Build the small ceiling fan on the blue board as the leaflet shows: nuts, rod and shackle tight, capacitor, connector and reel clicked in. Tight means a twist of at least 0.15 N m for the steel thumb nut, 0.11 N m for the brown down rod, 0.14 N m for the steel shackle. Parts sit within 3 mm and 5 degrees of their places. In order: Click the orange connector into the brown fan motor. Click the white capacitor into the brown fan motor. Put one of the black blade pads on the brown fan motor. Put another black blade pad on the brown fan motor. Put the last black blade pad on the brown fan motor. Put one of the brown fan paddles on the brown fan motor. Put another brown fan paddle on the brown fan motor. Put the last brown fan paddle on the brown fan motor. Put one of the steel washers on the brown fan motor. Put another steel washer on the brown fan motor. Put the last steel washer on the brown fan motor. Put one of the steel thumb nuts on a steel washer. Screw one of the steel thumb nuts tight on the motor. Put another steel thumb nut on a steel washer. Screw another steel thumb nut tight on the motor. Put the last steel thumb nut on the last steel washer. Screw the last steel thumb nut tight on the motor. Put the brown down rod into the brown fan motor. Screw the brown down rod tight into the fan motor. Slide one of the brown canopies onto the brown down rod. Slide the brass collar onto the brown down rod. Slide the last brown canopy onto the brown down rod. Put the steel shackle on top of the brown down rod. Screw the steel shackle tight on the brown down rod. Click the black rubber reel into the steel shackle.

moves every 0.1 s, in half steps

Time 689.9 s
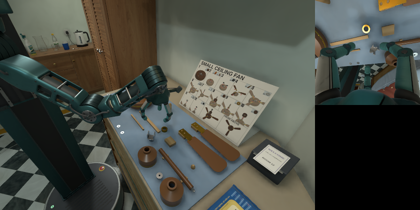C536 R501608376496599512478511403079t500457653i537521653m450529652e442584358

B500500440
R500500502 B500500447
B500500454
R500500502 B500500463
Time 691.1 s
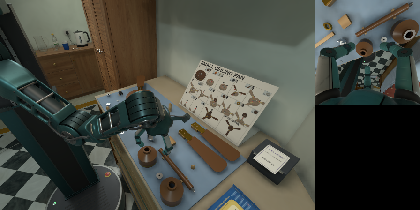C536 R501607340499599511457510410079t500457653i537521653m450529652e441584332

B559500500
B561500500
B560500500
B553500500
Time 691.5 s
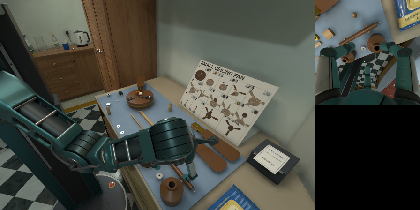C536 R517608315499599512457510410079t500457653i537521653m450529652e455584310

B544500500
B532500500
B517500500
B505500502
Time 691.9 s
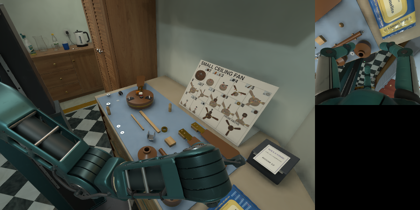C536 R526608302499599512457511410079t500457653i537521653m450529652e463584298

B500500508
B499500518
B499500528
B500500537
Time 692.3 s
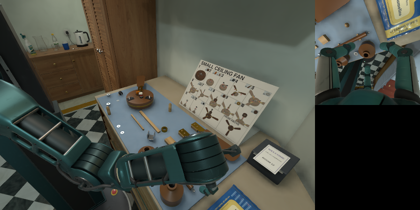C536 R526607308499599512460510409079t500457653i537521653m450529652e465584302

B500500545
R501500504 B500500553
R499498504 B500500561
B500500567
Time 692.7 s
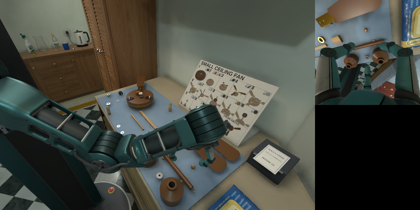C536 R529608331497599512476510403079t500457653i537521653m450529652e469584314

R500500500 B500500572
B500500576
B500500580
B500500581
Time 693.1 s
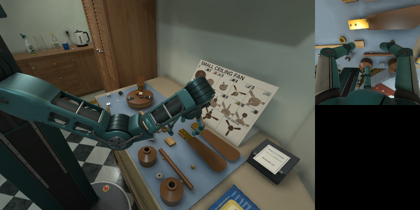C536 R527608363494599511498510401079t500457653i537521653m450529652e472584333

B500500582
B500500583
B500500582
B500500580
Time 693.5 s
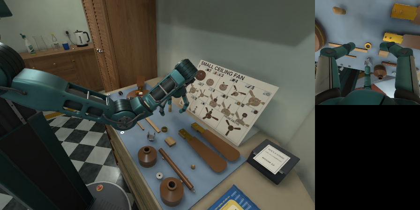C536 R516608396492599509522510403079t500457653i537521653m450529652e470584354

B500500576
B500500571
B500500565
B500500559
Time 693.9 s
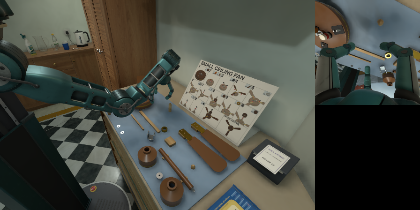C536 R502608419490599507540510409079t500457653i537521653m450529652e465584371

B500500552
B500500544
B500500535
R502500498 B500500526
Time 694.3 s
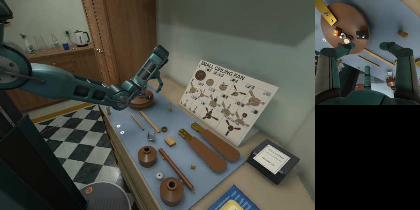C536 R488608436489599505554510417079t500457653i537521653m450529652e460584381

B500500517
hold
R502500498
hold
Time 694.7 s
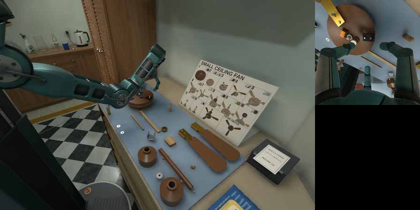C536 R485608439489599505557510418079t500457653i537521653m450529652e458584383

hold
hold
hold
R511502494500502500500
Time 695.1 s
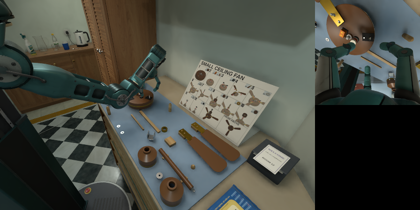C536 R485608439489599505557510418079t500457653i537521653m450529652e458584383

R528504486500504498500
R551508473502508498500
R569512460502512498500
R587518445501516496500
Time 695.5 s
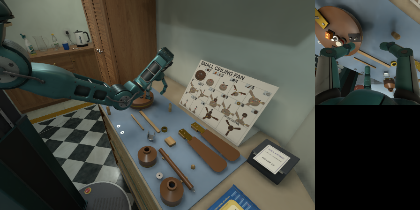C536 R497610432491599506551510414079t500457653i537521653m450529652e463583379

R598520434501518494500
R600522425501518494500
R598520419501518494500
R589520415501516494500
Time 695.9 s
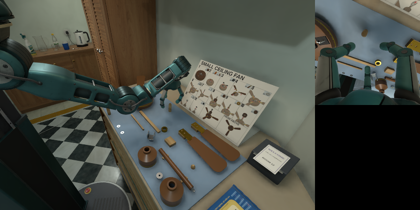C536 R516614418495600508541509409079t500457653i537521653m450529652e471581369

R584522409501516494500
R579522404499518494500
R577522400499518492500
R568522395499516492500
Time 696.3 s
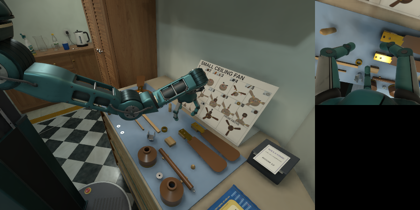C536 R535620395501600509528508404079t500457653i537521653m450529652e477578358

R561522392499516494500
R557522389497516494500
R551520388497516494500
R538518400497514494500
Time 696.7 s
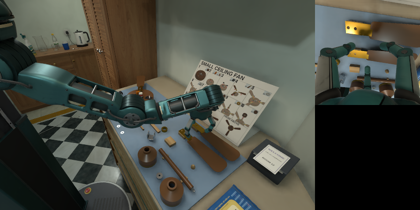C536 R547624371506600507517506402079t500457653i537521653m450529652e481576345

R530516415497512494500
R522512438497508496500
R513506462498504498500
R506504483
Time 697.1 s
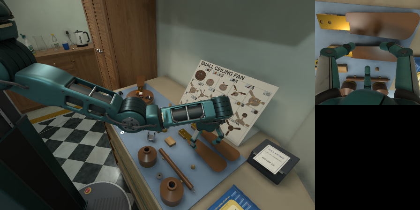C536 R551626359508600505512504401079t500457653i537521653m450529652e482574338

R501502494
hold
hold
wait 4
R500510500
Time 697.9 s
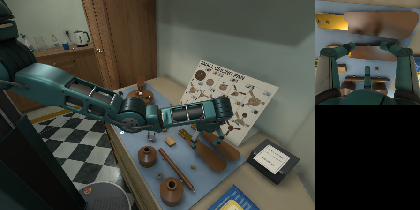C536 R551626359508600505512504401079t500457653i537521653m450529652e482574338

R500520500
R500532500
R500536502
R498530500
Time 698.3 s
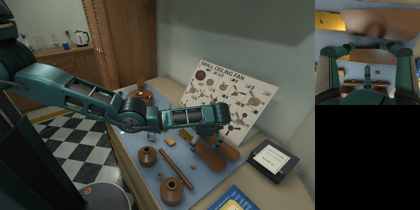C536 R551632359508600505512504401079t500457653i537521653m450529652e482574338

R498520498
R498510498
R498504498
hold
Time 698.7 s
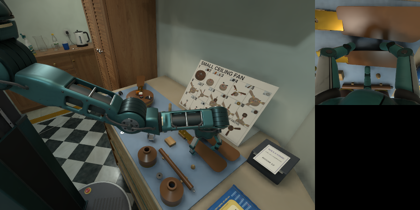C536 R550635359508600505512504401079t500457653i537521653m450529652e482575338

hold
hold
Rm507496500
hold
Rm507496500
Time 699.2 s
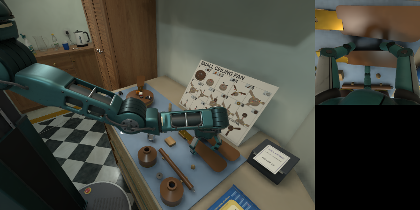C536 R550635359508600505512504401075t500457653i537521653m456526652e482575338

Rm505497500
Rm506496500
Rm507496500
Rm507496499
Rt500501499m507496499
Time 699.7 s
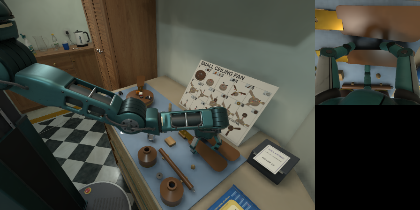C536 R550635359508600505512504401072t500457653i537522653m459524653e482575338

Rt500502499i499499500
Rt500503499i498499500
Rt500503499
Rt500503500i497498500
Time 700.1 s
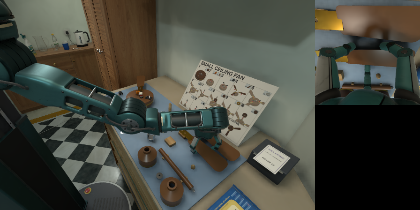C536 R550635359508600505512504401071t500458652i537521653m459523653e482575338

Ri497498499m499501500
Rt500502501m494503500
Rm493504500
Rt500500501i500500499m493504500
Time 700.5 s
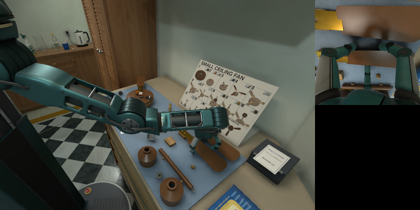C536 R550635359508600505512504401072t500459653i535520652m456526653e482575338

Rt500498500i502501500m498501500
Ri502501501m501499500
hold
hold
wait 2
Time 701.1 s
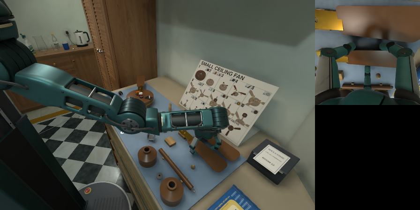C536 R550635359508600505512504401076t500458653i537521653m453527653e482575338

R500500500502502500500
hold
R500500500500500498500
R500500500
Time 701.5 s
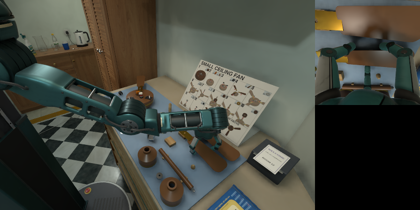C536 R550635359509599505512504401076t500458653i537521653m453527653e481576338

hold
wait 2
Rm507496500
hold
Rm505497500
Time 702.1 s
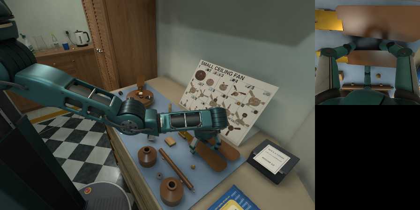C536 R550635359509599505512504401073t500458653i537521653m456525653e481576338

Rm504497500
Rm506497499
Rt500500499m506496499
Rm506496499
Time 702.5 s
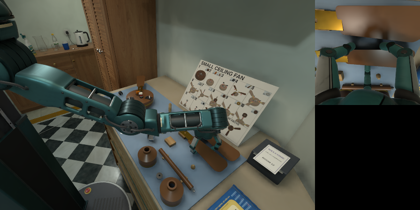C536 R550635359509599505512504401072t500457652i537521653m459524653e481576338

Rt500501499i500500499m507496499
hold
Rt500502500
Rt500502501i499499500
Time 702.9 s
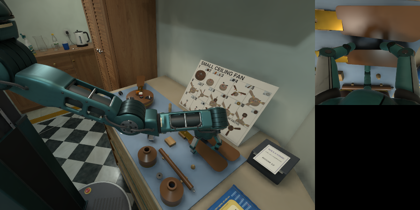C536 R550635359509599505512504401072t500457652i538522652m460523653e481576338

hold
hold
R500496500
R500492500
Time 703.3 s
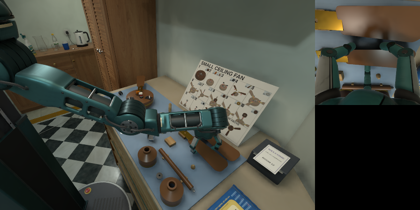C536 R550635359509599505512504401071t500458653i537522652m460523653e481576338

R500488500
R498484500
R498474500
R500466500t500499499m496502500
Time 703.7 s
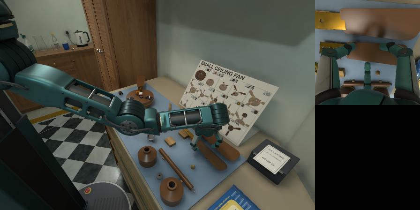C536 R550631359509599505512504401066t500459653i537521652m465520652e481576338

R500470500m494503501
R500478500t500499500m495503501
R500488500
hold
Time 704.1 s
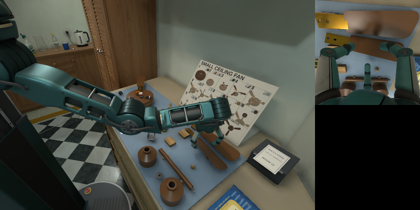C536 R550627359509599505512504401071t500458653i537521652m460523653e481576338

hold
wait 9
Ri507504501m504498500
hold
Ri507504501
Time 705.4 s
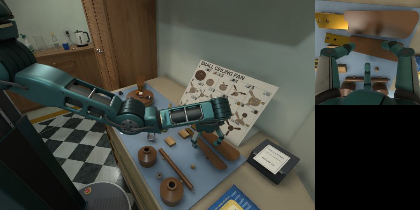C536 R550627359509599505512504401073t500458653i541524653m462522653e481576338

Ri506503500
Ri505503499
hold
hold
Ri501501500
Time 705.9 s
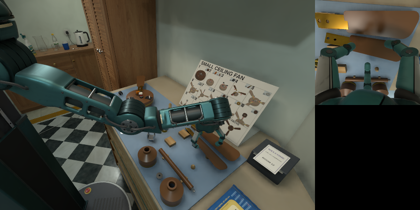C536 R550627359509599505512504401077t500458653i548528652m463521653e481576338

hold
hold
R503496504497494494500
R505492507494484489500
R510488511487470478500
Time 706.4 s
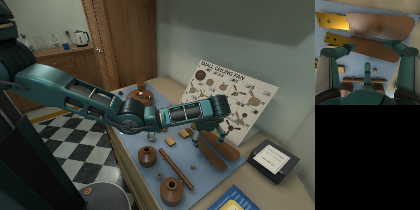C536 R551626359513599504517502401077t500458653i548528653m463521653e481576339

R512484512481456466500
R514484510476446459500
R514484502473440455500
R512488498473436455500
